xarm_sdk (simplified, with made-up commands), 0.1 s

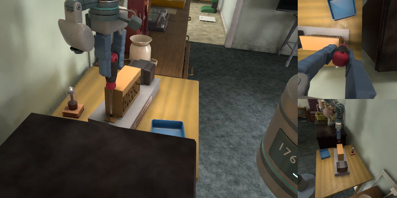R 533 -322 220, 0 0 -100, 81 58 0, 31. Base. Camera 672 227 519, -36 -75 -56, -92 39 7
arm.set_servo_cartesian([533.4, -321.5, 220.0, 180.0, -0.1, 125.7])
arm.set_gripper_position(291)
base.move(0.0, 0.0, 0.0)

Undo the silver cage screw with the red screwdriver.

arm.set_servo_cartesian([526.9, -318.3, 216.5, 179.9, -0.4, 154.4])
arm.set_gripper_position(201)
